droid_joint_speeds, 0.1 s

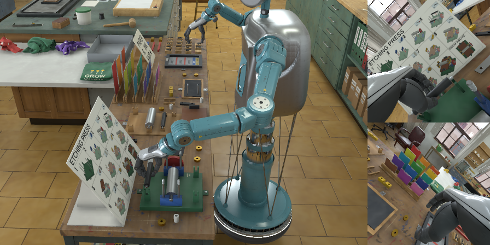R joints -19 61 46 136 67 -87 22, 351 -417 210, 0 0 -100, 100 0 0, 60, tips 15 10 124, 21 84 125, 4 85 125. L joints 32 70 -25 66 87 -45 -21, 510 600 83, 9 0 -100, -100 0 -9, 15, tips 15 -31 124, 23 -61 126, 7 -61 125. Torso joints 350. Base. Camera 353 1636 949, 3 -85 -53, -100 -3 0

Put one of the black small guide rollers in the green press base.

[0.00, 0.00, 0.00, 0.00, 0.00, 0.00, 0.00, 0.38, 0.000, 0.000, 0.000, 0.000, 0.000, 0.000, 0.000, 0.000, 0.000, 0.00, -0.08, -0.01, -0.08, -0.01, 0.04, -0.07, 1.00, 0.000, 0.000, 0.000, 0.000, 0.000, 0.000, 0.000, 0.000, 0.000, 0.000, 0.000, 0.000, 0.00]
